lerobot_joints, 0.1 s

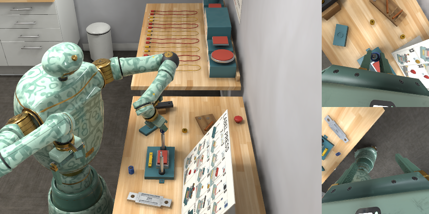R joints 126 64 -85 124 -114 136 -167, 359 -278 1143, 0 0 -100, 0 -100 0, 110. L joints 108 43 -107 131 130 -136 33, 391 257 966, 12 49 -86, 97 -24 0, 24. Torso joints 300. Base. Camera 1171 -887 2147, -45 65 -61, 84 55 -3
{"right_j1.pos": 125.7, "right_j2.pos": 64.4, "right_j3.pos": -85.0, "right_j4.pos": 123.8, "right_j5.pos": -114.5, "right_j6.pos": 136.5, "right_j7.pos": -167.3, "right_grip.pos": 100, "left_j1.pos": 107.7, "left_j2.pos": 42.9, "left_j3.pos": -107.0, "left_j4.pos": 130.6, "left_j5.pos": 129.6, "left_j6.pos": -135.6, "left_j7.pos": 33.2, "left_grip.pos": 22, "t1.pos": 300.0, "forward.pos": 0.0, "left.pos": 0.0, "turn_left.pos": 0.0}

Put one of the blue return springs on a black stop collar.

{"right_j1.pos": 125.7, "right_j2.pos": 64.4, "right_j3.pos": -85.0, "right_j4.pos": 123.9, "right_j5.pos": -114.4, "right_j6.pos": 136.5, "right_j7.pos": -167.3, "right_grip.pos": 100, "left_j1.pos": 105.1, "left_j2.pos": 42.9, "left_j3.pos": -107.2, "left_j4.pos": 130.3, "left_j5.pos": 126.5, "left_j6.pos": -134.9, "left_j7.pos": 33.1, "left_grip.pos": 0, "t1.pos": 300.0, "forward.pos": 0.0, "left.pos": -0.1, "turn_left.pos": 0.0}
